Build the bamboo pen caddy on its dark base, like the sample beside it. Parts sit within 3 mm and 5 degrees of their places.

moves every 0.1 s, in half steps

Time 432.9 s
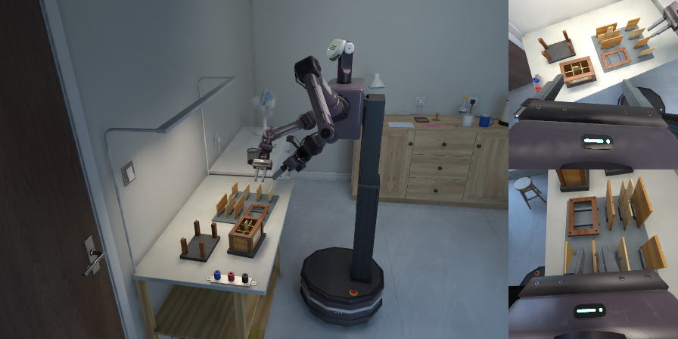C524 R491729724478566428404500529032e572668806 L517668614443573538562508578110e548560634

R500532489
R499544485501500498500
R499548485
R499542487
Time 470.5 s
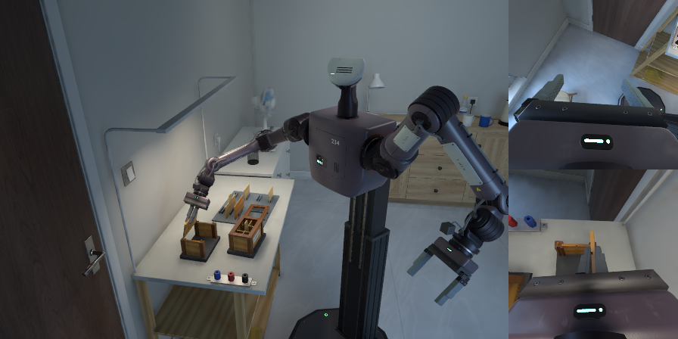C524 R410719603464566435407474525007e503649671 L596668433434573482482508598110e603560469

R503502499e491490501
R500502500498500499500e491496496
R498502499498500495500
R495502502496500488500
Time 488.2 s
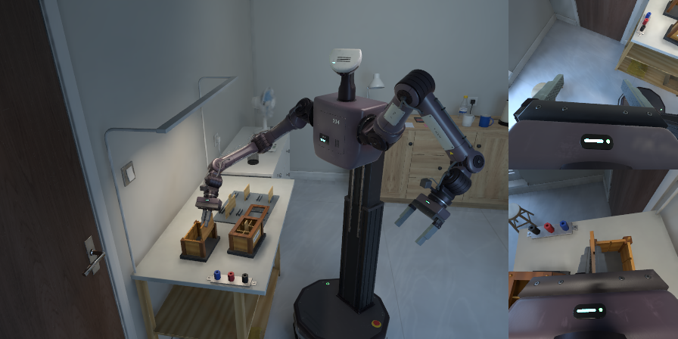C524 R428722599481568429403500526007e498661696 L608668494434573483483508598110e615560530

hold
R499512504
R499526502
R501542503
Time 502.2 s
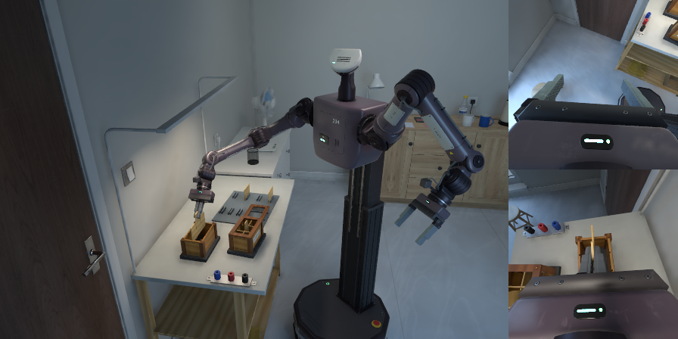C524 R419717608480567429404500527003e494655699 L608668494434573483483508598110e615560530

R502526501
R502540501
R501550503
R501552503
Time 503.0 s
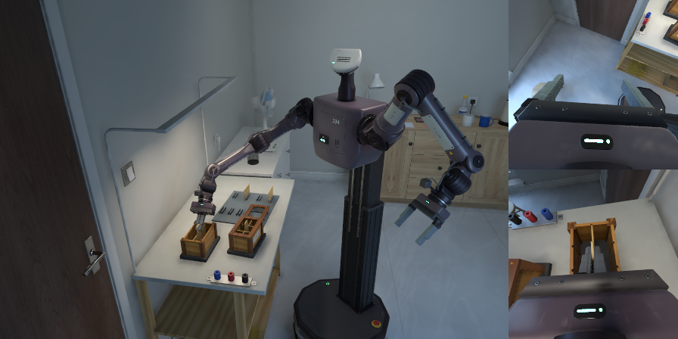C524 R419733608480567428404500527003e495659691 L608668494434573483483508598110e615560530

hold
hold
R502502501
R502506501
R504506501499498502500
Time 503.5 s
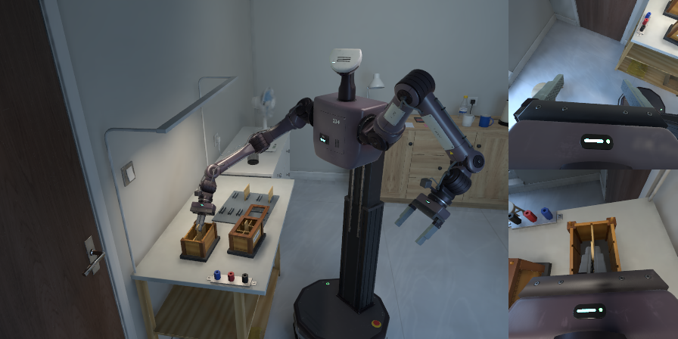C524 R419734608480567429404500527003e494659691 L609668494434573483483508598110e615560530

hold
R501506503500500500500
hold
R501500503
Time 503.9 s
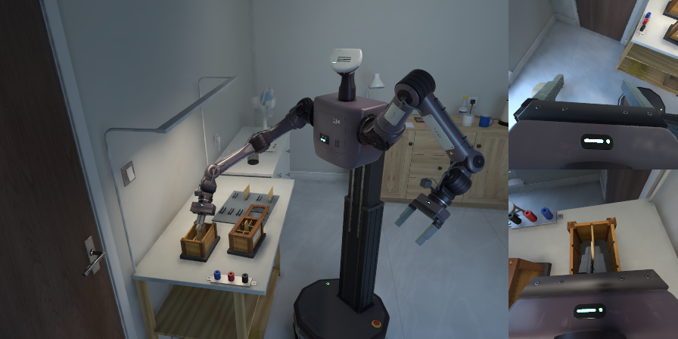C524 R419734608480567428404500527003e494659691 L609668494434573483483508598110e615560530

hold
hold
hold
R501498503
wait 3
R502498501500500500515
hold
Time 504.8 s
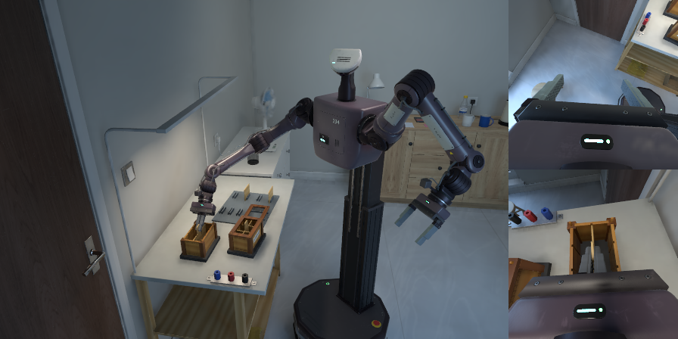C524 R419734608480567428404500526003e494659691 L608668494434573483483508598110e615560530

hold
hold
hold
R503490503
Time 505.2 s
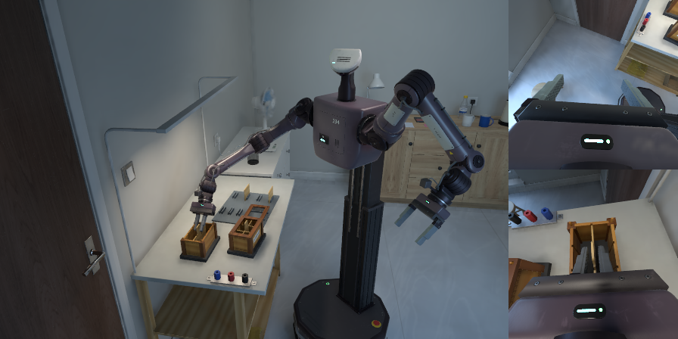C524 R419734608480567428404500526018e494659691 L608668494434573483483508598110e615560530

R503476503
R503458503
R502440501
R502438501
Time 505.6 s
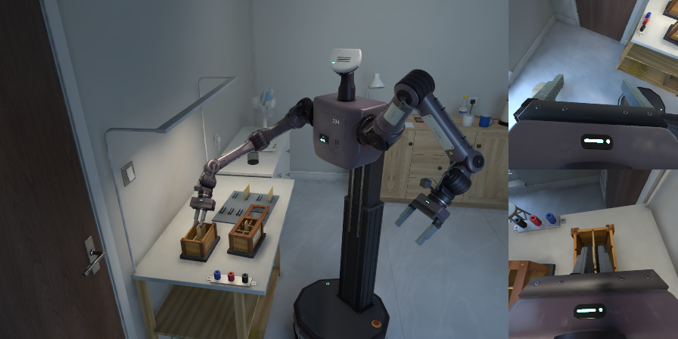C524 R419725608480567428404500526018e494657696 L608668494434573483483508598110e615560530

R501454503
R502474501
hold
hold
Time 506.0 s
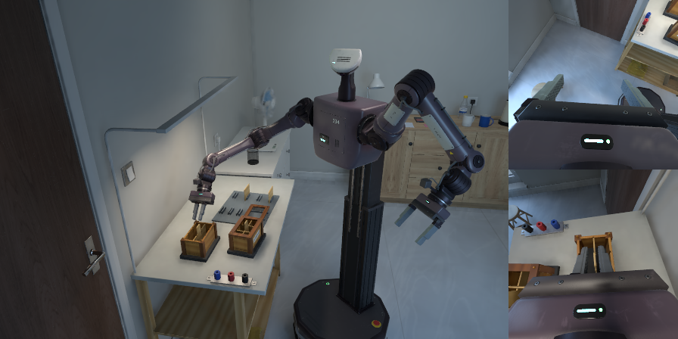C524 R419719608480567428404500526018e494655698 L608668494434573483483508598110e615560530

hold
R503498503
hold
B500501499
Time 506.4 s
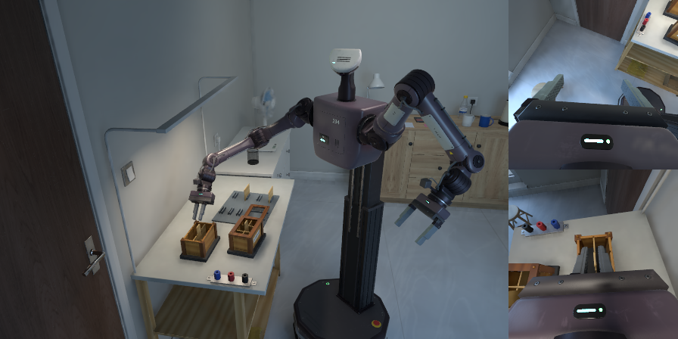C524 R419719608480567428404500526018e494655698 L608668494434573483483508598110e615560530

B503506493
B509515483
B516525471
B522534461
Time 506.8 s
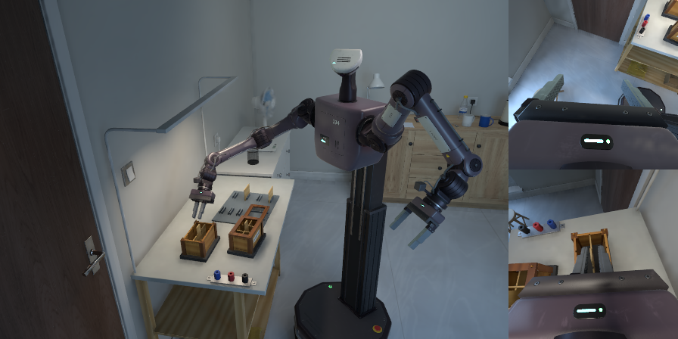C524 R418719612476566429405500533018e497655696 L599667485433573487489509599110e610560522

B527541452
B531547445
B534551440
B536553437
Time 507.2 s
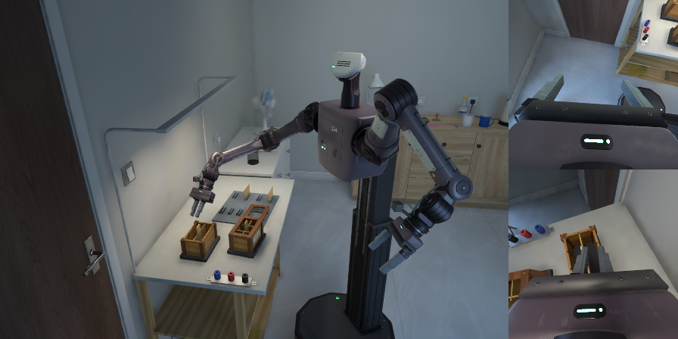C524 R414719617464567435412500548018e507655688 L571668461432573499507508599110e589560498

B536553436
B535552437
B532549441
B529544448
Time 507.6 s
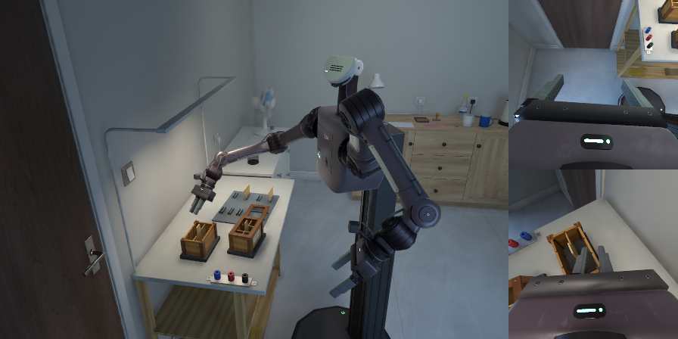C524 R412719623454567442422500562018e517655677 L541668443433573510523508597110e561560475

B525537455
B519530464
B513521475
B507512486
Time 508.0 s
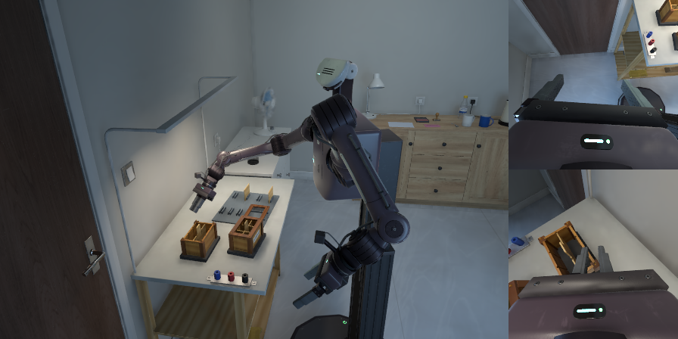C524 R411719629447567448430500571018e522655670 L517668435434573518535508594110e542560464

hold
hold
hold
hold
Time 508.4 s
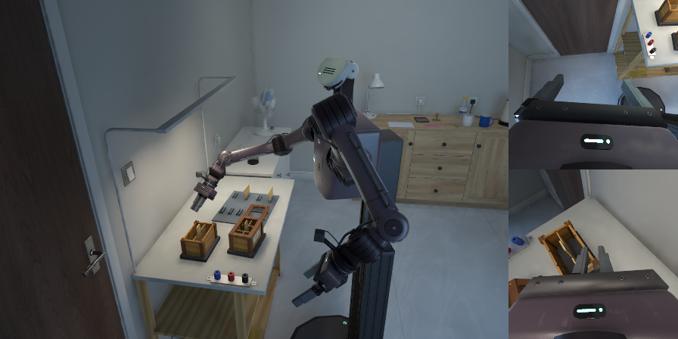C524 R412718630447567448430500571018e522655670 L518668435434573518535508593110e541560463

hold
R511502511501510498512
R528502528503524499500
R552502556503544497500
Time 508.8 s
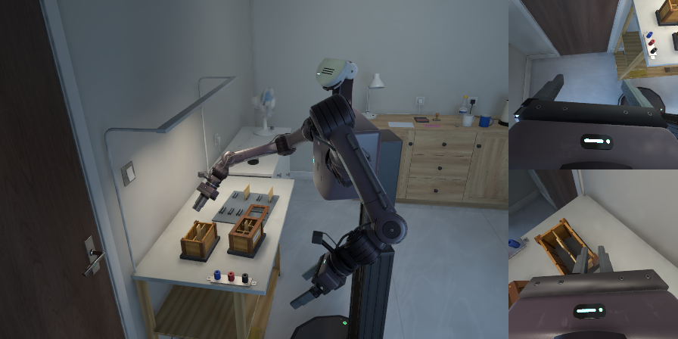C524 R415719633441568456440500580018e527656673 L517668435434573518535508593110e541560463

R572500576504562495500
R584498588502574494500
R589498592500578494500
R592500590501580492500
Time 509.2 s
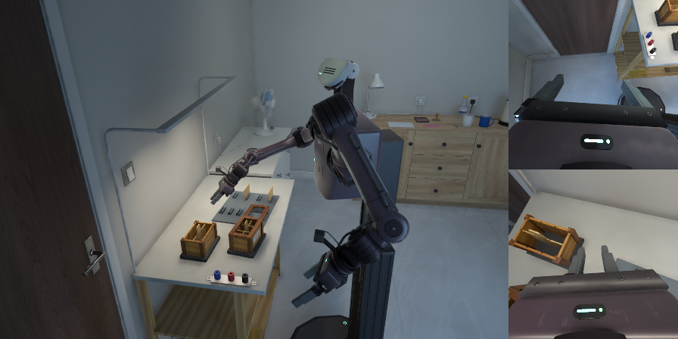C524 R432719650431571489484500599030e549651685 L518668435434573518535508593110e541560463

R594502591501580492500e554464527
R596502592499580491500e543468521
R599502593497580492500e534474513
R604502593497580492500e530490505 L504498501
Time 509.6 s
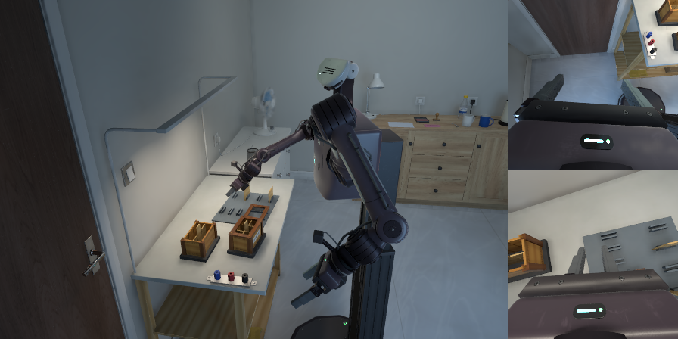C524 R455719672443576532550501587030e559643690 L517668435434573518535508593110e541560463

R606504592497580492500e533518491
R605502591495582492500e540560473
R603502588494582493500e547600445
R602504581494576493500
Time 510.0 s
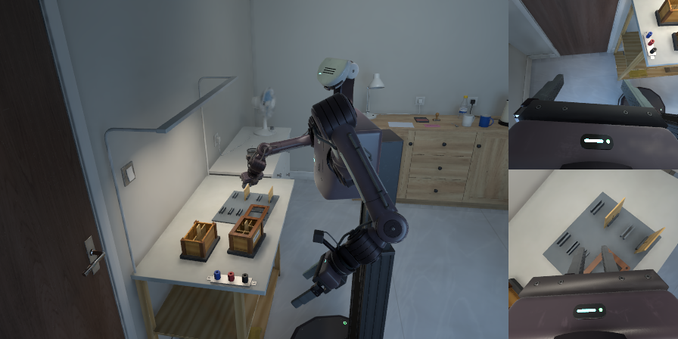C524 R474719689469579552587501549030e569652685 L517668435434573518535508593110e541560463

R598504574493570495500
R590506566493566497500e498630369
R586512561493564497500e488614363
R583524551491560496500e492570397
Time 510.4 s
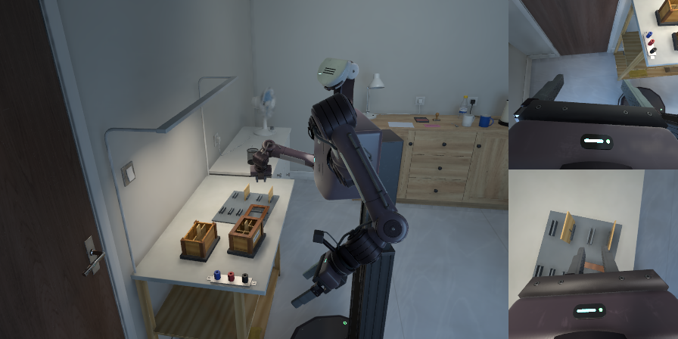C524 R494719705498582557600502500030e571678660 L517668435434573518535508593110e541560463

R574536543493552497500e502524456
R554546531494540498500e507500498
R530544518496522499500e511488517
R509534504e510484523
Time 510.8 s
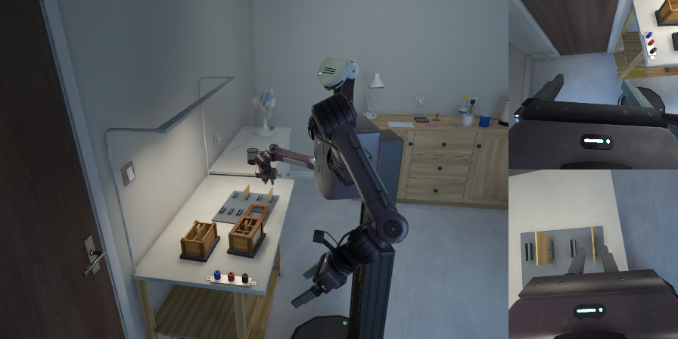C524 R506727713516584551596500470030e573680656 L518668435434573518535508593110e541560463

R503518499
hold
hold
hold
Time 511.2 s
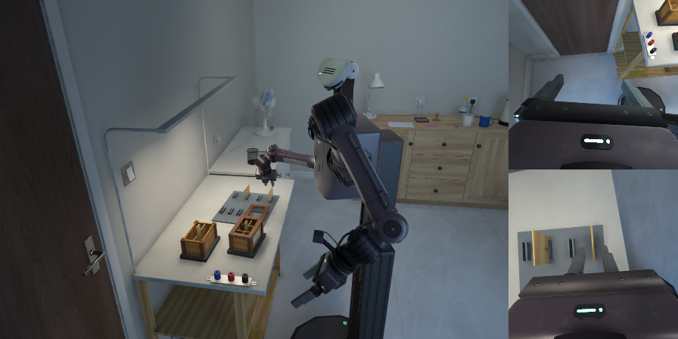C524 R506730712516585551596500470030e574678658 L517668435434573518535508593110e541560463

R501500498
hold
R498512499
R496528499499500502500
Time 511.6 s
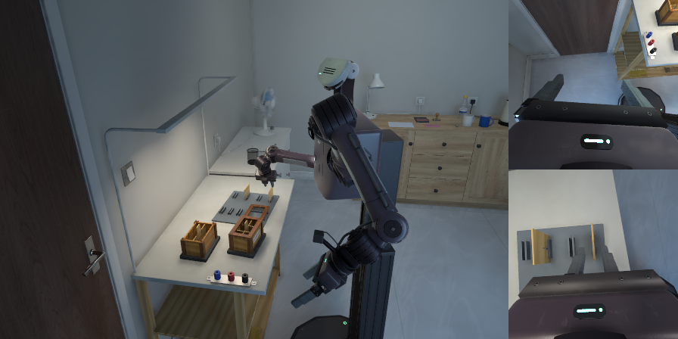C524 R505732712516585551596500471030e574678659 L517668435434573518535508593110e541560463

R499542502
R502548507
R505544510
R505536510
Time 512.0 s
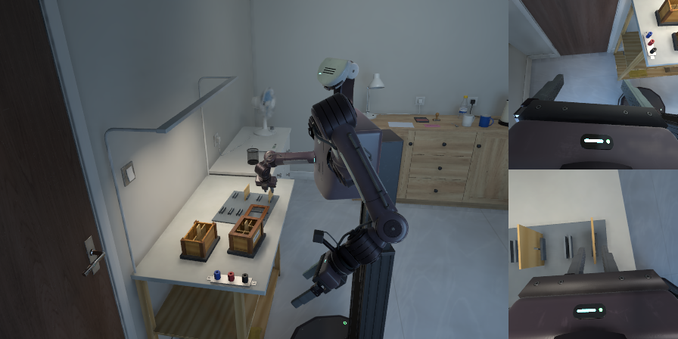C524 R505741714516585551596500470030e575671667 L517668435434573518535508593110e541560463

R506522507
R504508501
hold
R501498498500500500470
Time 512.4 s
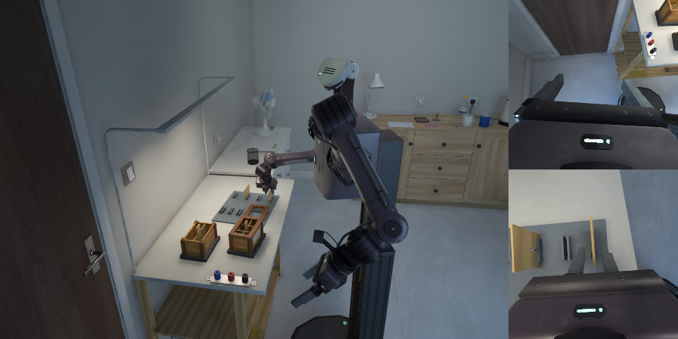C524 R506743714515585551596500470030e575670670 L517668435434573518535508593110e541560463

hold
hold
hold
hold
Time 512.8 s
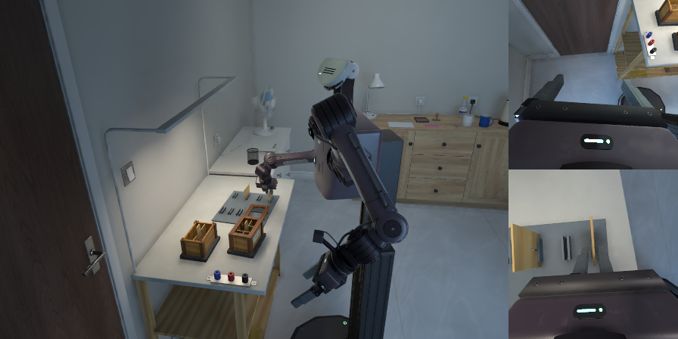C524 R506743714515585551596500470018e575670669 L517668435434573518535508593110e541560463

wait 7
R500500500
hold
hold
R500482500
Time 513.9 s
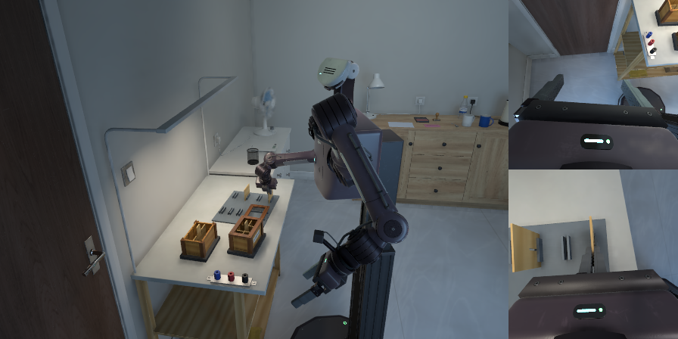C524 R506743714516585551595500470003e575670669 L518668435434573518535508593110e541560463

R500460500
R498430499499500502500
R498404499
R499392497e457564405
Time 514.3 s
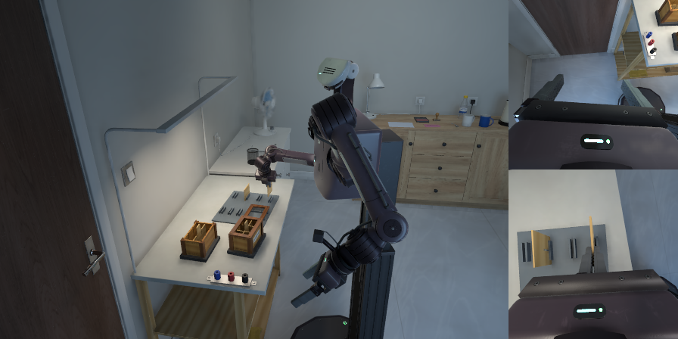C524 R505729714514585550596501471003e573678660 L517668435434573518535508593110e541560463

R495392490503496499500e451554404
R475408465502482501500e456536425
R448430440501468503500e473520447
R428456419502460505500e491510469
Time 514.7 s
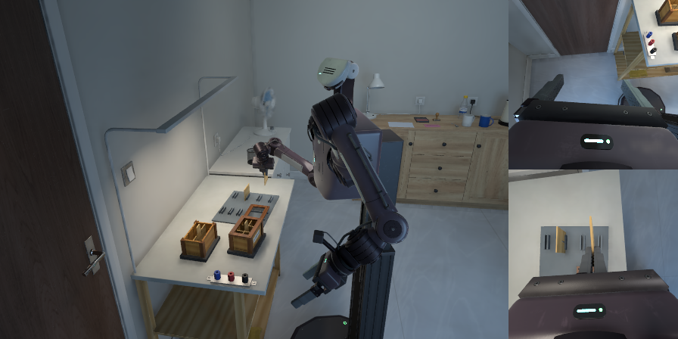C524 R500711709509585552598502480003e564686642 L517668435434573518535508593110e541560463

R420480407502454507500e497506484
R415494403501450509500e497502497
R412498400498448510500e501496515
R412500400496448509500e499490530
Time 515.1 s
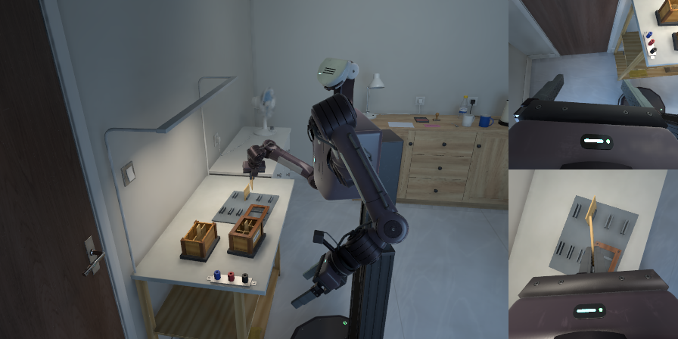C524 R480707685483584552598508520003e564687642 L517668435434573518535508593110e541560463

R412502398497450507500e488488538
R413502396496450509500e475484544
R414500395495448509500e464478550
R414500395495448507500e453472555
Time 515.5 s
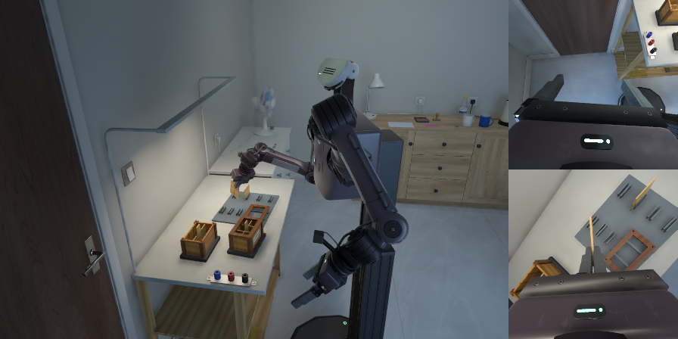C524 R460707663460583539583514555003e560683651 L517668435434573518535508593110e541560463

R414500395493450508500
R416500395493448508500
R418500394493448506500
R419500397492450505500e435480507
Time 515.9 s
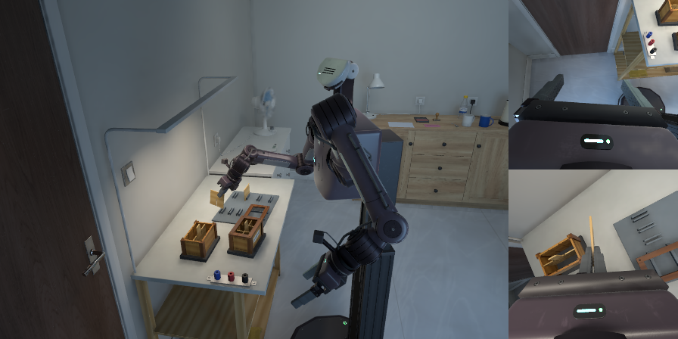C524 R441707639446582518555519581003e547676661 L517668435434573518535508593110e541560463

R424502401492454505500e437486491
R436508416492460503500e447488488
R450514434494468504500e457490488
R472520461497480503500
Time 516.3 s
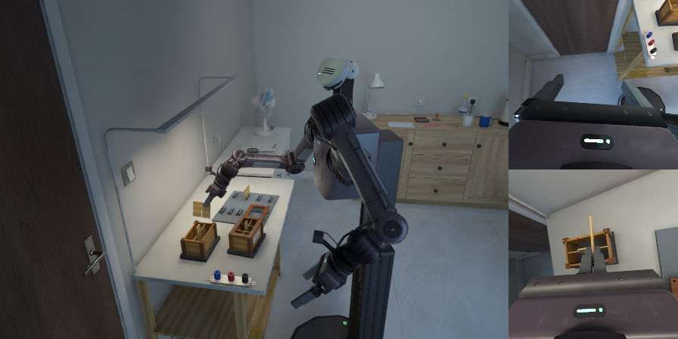C524 R426709620441581497529524593003e535674658 L517668435434573518535508593110e541560463

R489522485497490501500
R496512499
R500504504
hold
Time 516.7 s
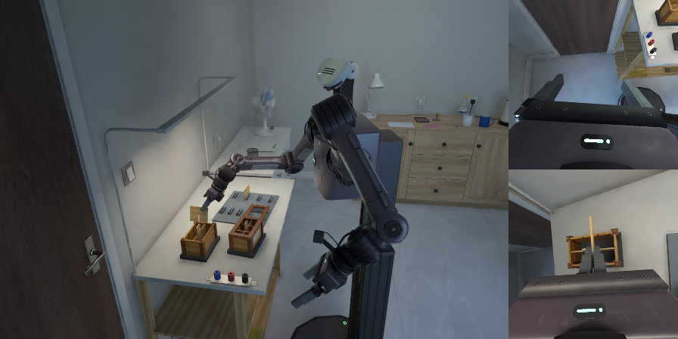C524 R425712618441581493524526594003e534673658 L518668435434573518535508593110e541560463

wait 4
R503498503
hold
hold
hold
R506498502499500502500
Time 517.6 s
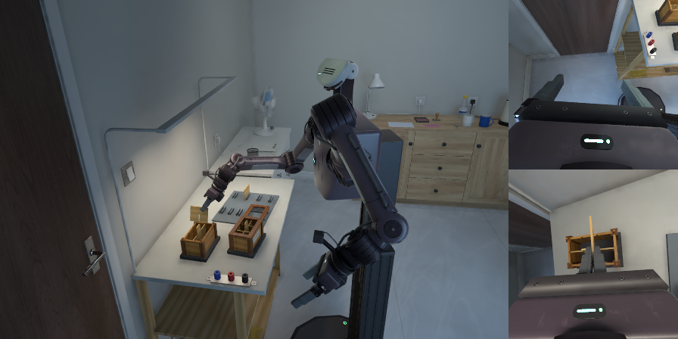C524 R425712618441581493524525594003e534673658 L517668435434573518535508593110e541560463

R509498504
R509506504
R507514503
R504522501
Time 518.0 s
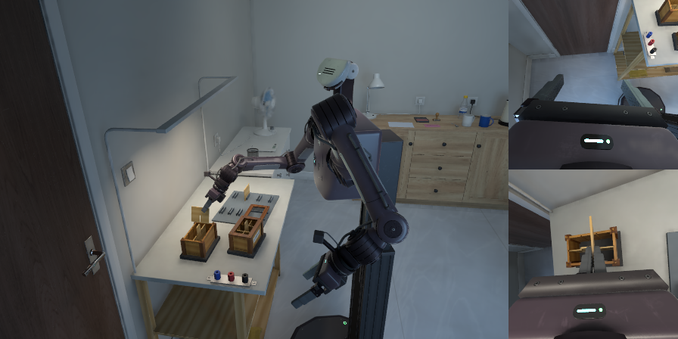C524 R426713618441580493524526594003e536673660 L517668435434573518535508593110e541560463

R501526503499502502500
R501522503
R504516501
R502512501
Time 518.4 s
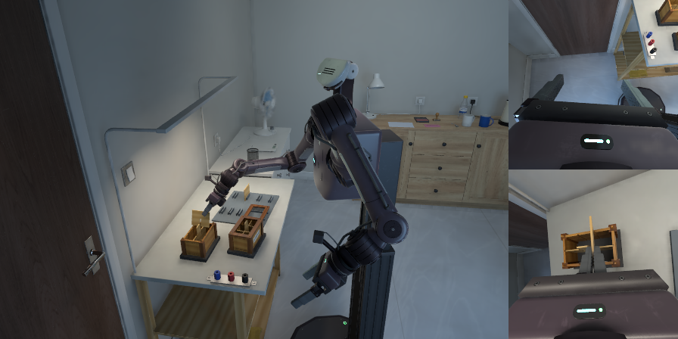C524 R426719619440580493525526593003e538673661 L517668435434573518535508593110e541560463

R502512501
R502508501
R503506503
R503502503
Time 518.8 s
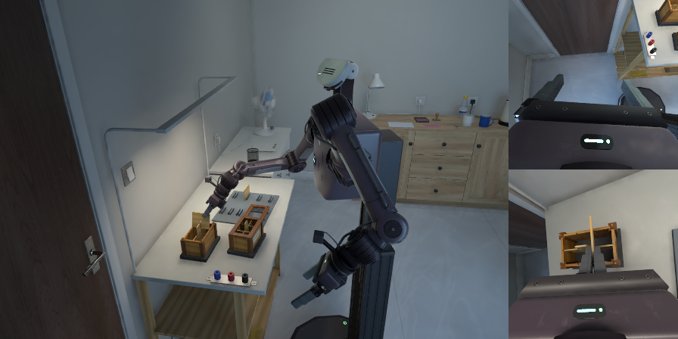C524 R426721618440580493525526593003e538673661 L517668435434573518535508593110e541560463

R506500502
R504500500503500499500
R503502499505500498500
R500502496513500494500
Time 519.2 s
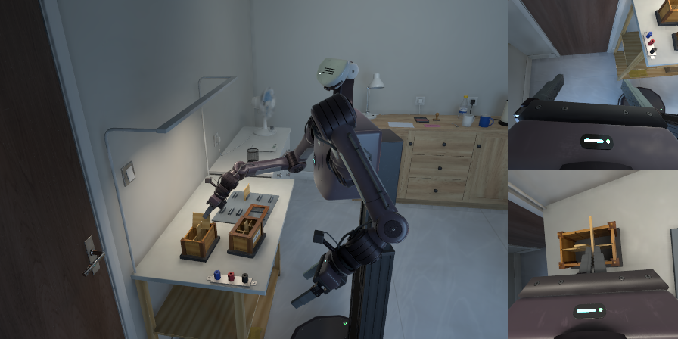C524 R426722618441580495525524594003e537673660 L517668435434573518535508593110e541560463

R498500493520500493500
R497500490523500491500
R497504490521500491500
R498506493517500494500
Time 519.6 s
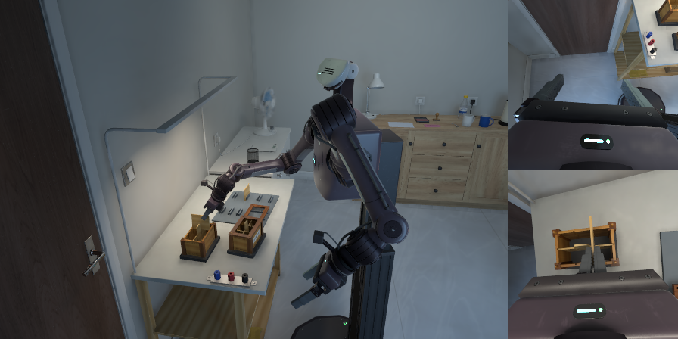C524 R425722616445584507526509596003e530673656 L517668435434573518535508593110e541560463

R498506495515500495500
hold
hold
hold
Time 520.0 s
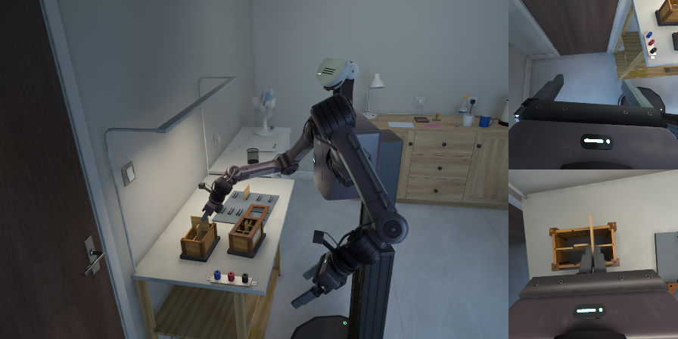C524 R425723615448585514526500596003e528673654 L517668435434573518535508593110e541560463

R504512501500500500500
R502526501503500499500
R500540500
R500548500
